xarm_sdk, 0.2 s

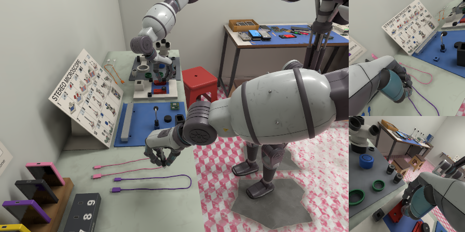R 604 -327 860, 0 0 -100, -99 -13 0, 19, tips 21 38 153, 34 77 155, 9 77 155. L 778 271 913, 0 0 -100, -78 63 0, 5, tips 22 -44 152, 34 -67 154, 9 -71 153. Base. Camera 881 694 1478, -24 -72 -65, -95 32 -1
right.set_servo_cartesian([603.8, -326.6, 859.6, -180.0, 0.1, -82.6])
right.set_gripper_position(135)
right.move_thumb(21.3, 37.8, 153.4)
right.move_index(33.7, 77.5, 155.0)
right.move_middle(8.8, 76.7, 155.0)
left.set_servo_cartesian([777.9, 270.9, 912.8, -179.8, -0.1, -128.8])
left.set_gripper_position(35)
left.move_thumb(21.6, -43.7, 152.3)
left.move_index(33.9, -67.1, 153.9)
left.move_middle(9.2, -71.0, 153.5)
base.move(0.0, 0.0, 0.0)

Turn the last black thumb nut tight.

right.set_servo_cartesian([603.5, -326.9, 858.7, -180.0, 0.0, -103.2])
right.set_gripper_position(26)
right.move_thumb(21.8, 42.8, 152.4)
right.move_index(33.5, 77.1, 154.9)
right.move_middle(8.9, 72.8, 154.0)
left.set_servo_cartesian([777.9, 270.6, 913.0, -179.9, 0.0, -128.8])
left.set_gripper_position(0)
left.move_thumb(25.3, -67.7, 143.3)
left.move_index(30.4, -53.3, 147.9)
left.move_middle(7.7, -58.0, 147.4)
base.move(-0.1, 0.0, 0.0)
